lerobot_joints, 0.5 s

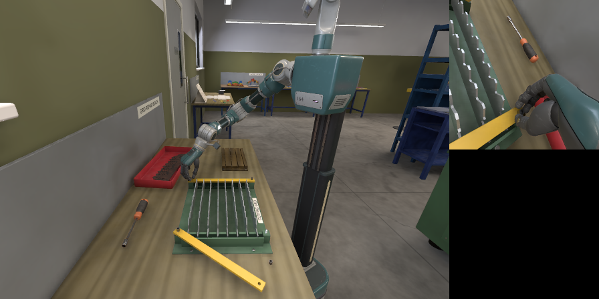R joints 19 47 -39 97 29 -51 31, 537 -229 59, 1 -1 -100, 99 13 0, 8, tips 15 35 124, 24 57 126, 6 57 126, -10 40 66, -21 38 60. Torso joints 878. Base. Camera 841 584 553, -47 -79 -38, -86 51 2
{"j1.pos": 19.2, "j2.pos": 46.9, "j3.pos": -39.3, "j4.pos": 96.9, "j5.pos": 29.2, "j6.pos": -51.0, "j7.pos": 31.0, "grip.pos": 8, "thumb_x.pos": 15.0, "thumb_y.pos": 34.7, "thumb_z.pos": 124.4, "index_x.pos": 23.9, "index_y.pos": 57.4, "index_z.pos": 125.9, "middle_x.pos": 5.9, "middle_y.pos": 57.4, "middle_z.pos": 125.8, "ring_x.pos": -10.1, "ring_y.pos": 40.2, "ring_z.pos": 65.8, "little_x.pos": -21.2, "little_y.pos": 38.5, "little_z.pos": 59.7, "t1.pos": 878.3, "forward.pos": 0.0, "left.pos": 0.0, "turn_left.pos": 0.0}

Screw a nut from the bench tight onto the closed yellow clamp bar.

{"j1.pos": 17.1, "j2.pos": 43.1, "j3.pos": -36.3, "j4.pos": 98.2, "j5.pos": 19.7, "j6.pos": -58.3, "j7.pos": 42.5, "grip.pos": 0, "thumb_x.pos": 16.0, "thumb_y.pos": 47.7, "thumb_z.pos": 120.8, "index_x.pos": 22.2, "index_y.pos": 48.6, "index_z.pos": 124.2, "middle_x.pos": 5.9, "middle_y.pos": 50.1, "middle_z.pos": 123.3, "ring_x.pos": -10.1, "ring_y.pos": 40.2, "ring_z.pos": 62.8, "little_x.pos": -20.2, "little_y.pos": 38.5, "little_z.pos": 56.7, "t1.pos": 878.3, "forward.pos": 0.2, "left.pos": -0.1, "turn_left.pos": 0.0}
